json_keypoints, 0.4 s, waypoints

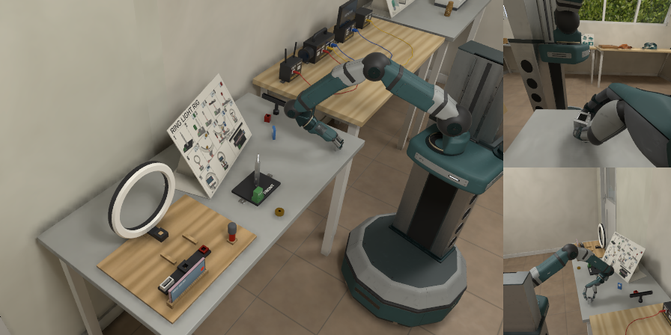R 228 -351 29, -63 14 -76, 13 99 7, 22, tips 15 26 125, 21 63 125, 4 63 125. Base. Camera 1494 499 1148, -52 -55 -65, -75 66 3
{"arm": {"points": [303.7, -368.1, 121.1, 225.3, -372.1, 27.9, 231.0, -330.1, 31.0], "thumb": [15.2, 25.6, 124.5], "index": [21.2, 63.0, 125.0], "middle": [4.5, 63.0, 125.1]}, "base": [0.0, 0.0, 0.000]}

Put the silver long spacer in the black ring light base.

{"arm": {"points": [303.7, -368.1, 136.8, 226.5, -363.7, 44.2, 229.8, -338.7, 46.0], "thumb": [16.2, 42.6, 119.5], "index": [20.4, 52.9, 121.9], "middle": [4.4, 56.9, 122.9]}}
